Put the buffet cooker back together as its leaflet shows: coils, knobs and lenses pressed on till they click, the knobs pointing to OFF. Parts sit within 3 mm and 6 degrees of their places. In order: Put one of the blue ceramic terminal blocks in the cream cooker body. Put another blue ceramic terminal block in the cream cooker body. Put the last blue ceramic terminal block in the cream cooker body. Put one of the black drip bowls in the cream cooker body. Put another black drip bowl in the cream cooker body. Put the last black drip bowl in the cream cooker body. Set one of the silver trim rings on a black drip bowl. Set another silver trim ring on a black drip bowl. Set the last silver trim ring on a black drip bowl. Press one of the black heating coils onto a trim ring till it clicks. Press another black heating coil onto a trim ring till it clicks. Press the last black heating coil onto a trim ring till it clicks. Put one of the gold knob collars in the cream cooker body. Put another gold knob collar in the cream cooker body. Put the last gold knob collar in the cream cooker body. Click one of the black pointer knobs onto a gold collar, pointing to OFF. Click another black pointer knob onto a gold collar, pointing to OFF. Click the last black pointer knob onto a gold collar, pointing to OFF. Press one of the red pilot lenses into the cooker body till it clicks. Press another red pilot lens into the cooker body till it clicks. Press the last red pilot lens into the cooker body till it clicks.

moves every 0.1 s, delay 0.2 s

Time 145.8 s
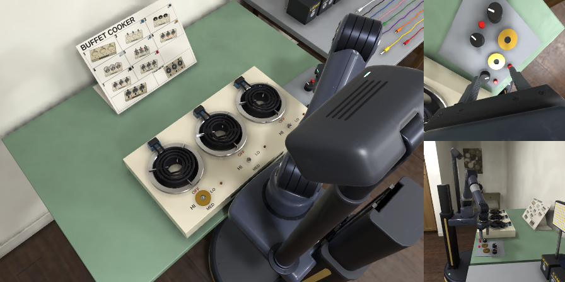C560 R612761454499600499600501508066e588643400

R499508500
hold
hold
hold
hold
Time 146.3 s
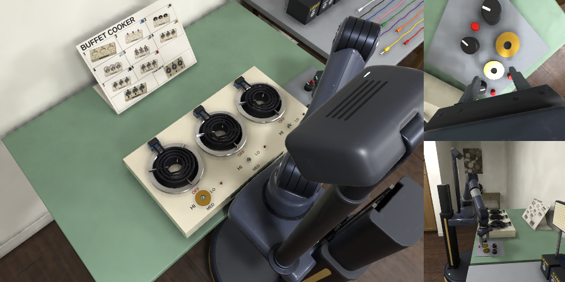C560 R614769455499600500600501508066e590648405

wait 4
R499499499
hold
hold
hold
R499504499
R499509499
R499514498
R500516499
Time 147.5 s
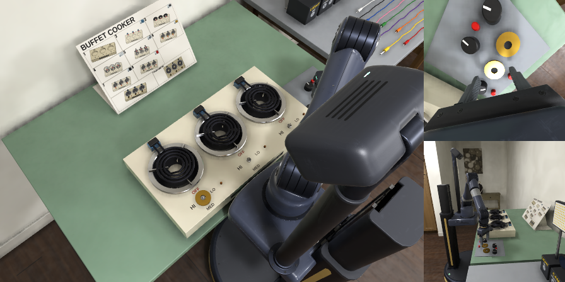C560 R613770455500600500600500508066e590648405

R500513499
R499509499
hold
hold
R500499500
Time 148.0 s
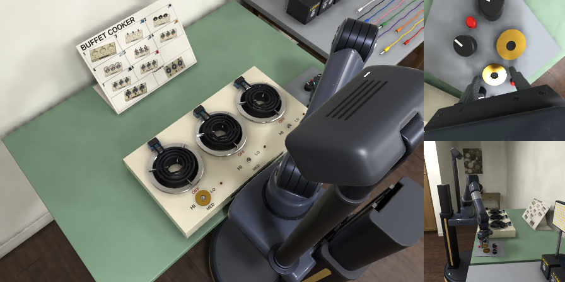C560 R613777455500600500600500508066e592652408

R500500500500500500475
hold
hold
R500499499
hold
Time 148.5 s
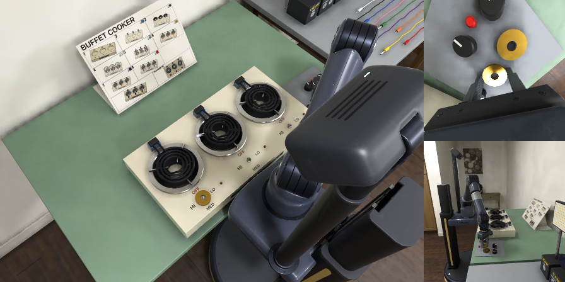C560 R613778455500600500600500508051e592652408

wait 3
R499493500
R499485499
R496473495
R490463490
R478461480
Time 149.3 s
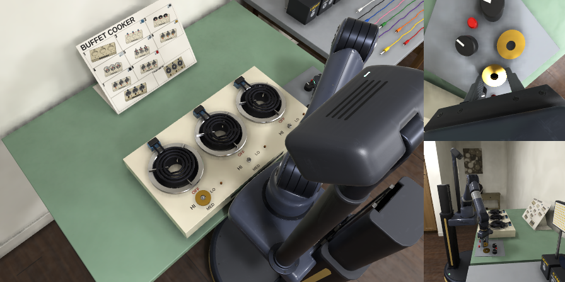C560 R613775455500600500600500508050e591650407

R468465470
R460472462
R457480458
R455487456
R454491456
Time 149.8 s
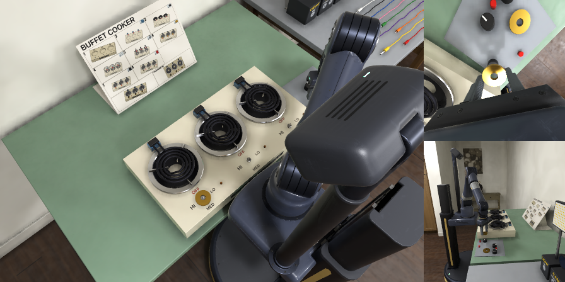C560 R598756440500600500600500508050e578631388

R454492456
R455493456
R454493456500500500500
R454492456
R454492456
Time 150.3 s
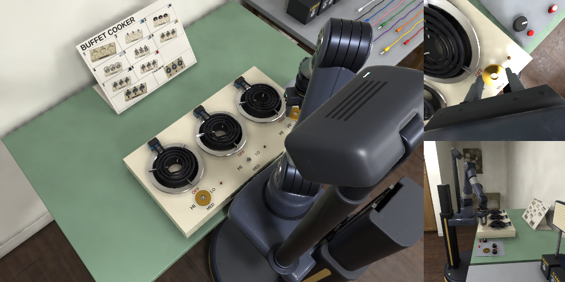C560 R573751416500600500600500508050e565621369

R455493457
R454494457
R456496458
R458501460
R464506465
